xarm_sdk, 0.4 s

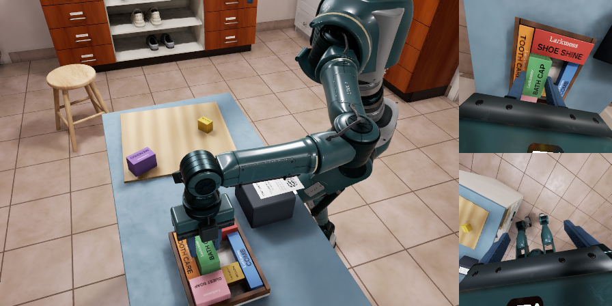R 404 -102 1165, 0 0 -100, 0 -100 0, 110. L 121 735 934, 0 0 -100, -66 -75 0, 39. Base. Camera -123 1100 1560, 35 -67 -65, -88 -47 1
right.set_servo_cartesian([404.1, -102.2, 1165.5, -180.0, 0.0, -0.1])
right.set_gripper_position(850)
left.set_servo_cartesian([120.5, 734.6, 934.0, -180.0, -0.3, -41.5])
left.set_gripper_position(298)
base.move(0.0, 0.0, 0.0)

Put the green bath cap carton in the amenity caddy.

right.set_servo_cartesian([404.1, -102.2, 1165.3, -180.0, 0.0, -0.1])
left.set_servo_cartesian([120.5, 734.5, 914.4, -179.9, -0.3, -41.5])
left.set_gripper_position(240)
base.move(0.1, 0.0, 0.0)
